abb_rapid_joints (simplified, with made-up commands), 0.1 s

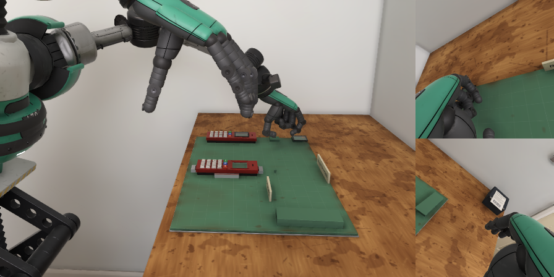R joints 6 121 34 119 102 -66 46, 496 -249 255, 0 0 -100, 100 0 0, 96, tips 15 -12 123, 21 106 124, 4 106 125, -13 107 122, -28 104 102. L joints 126 47 -123 86 70 -59 73, 670 299 40, -2 1 -100, -91 -42 1, 26, tips 16 -18 107, 16 -75 108, 6 -44 75, -10 -40 66, -21 -39 59. Torso joints 149. Base. Camera 541 -726 365, -6 95 -31, 100 7 0
T_ROB_R: MoveAbsJ [5.7,121.1,33.5,118.6,101.9,-65.9,46.3], v10, fine, tool0;
T_ROB_R: g_MoveTo 96.0;
T_ROB_R: Set_thumb [14.9,-12.0,123.1];
T_ROB_R: Set_index [21.1,105.6,124.2];
T_ROB_R: Set_middle [3.9,106.3,125.3];
T_ROB_R: Set_ring [-12.5,106.7,121.6];
T_ROB_R: Set_little [-28.2,104.4,102.2];
T_ROB_L: MoveAbsJ [125.6,46.5,-123.3,86.1,69.9,-59.0,72.6], v10, fine, tool0;
T_ROB_L: g_MoveTo 26.2;
T_ROB_L: Set_thumb [15.7,-18.4,106.9];
T_ROB_L: Set_index [16.2,-75.5,107.8];
T_ROB_L: Set_middle [6.0,-43.6,74.8];
T_ROB_L: Set_ring [-9.5,-40.5,65.6];
T_ROB_L: Set_little [-21.3,-39.1,59.2];
Set_torso [149.4];
Set_base [0.0,0.0,0.0];

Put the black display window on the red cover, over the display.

T_ROB_R: MoveAbsJ [5.8,121.1,33.5,118.6,101.9,-65.9,46.3], v10, fine, tool0;
T_ROB_L: MoveAbsJ [120.6,48.5,-119.9,74.6,79.4,-46.7,44.1], v500, fine, tool0;
T_ROB_L: g_MoveTo 26.3;
T_ROB_L: Set_thumb [15.7,-18.3,106.9];
T_ROB_L: Set_index [16.1,-75.6,107.8];
T_ROB_L: Set_middle [6.2,-43.6,75.1];
T_ROB_L: Set_ring [-9.6,-40.9,65.3];
T_ROB_L: Set_little [-21.0,-39.1,58.9];
Set_base [0.0,-0.2,0.0];
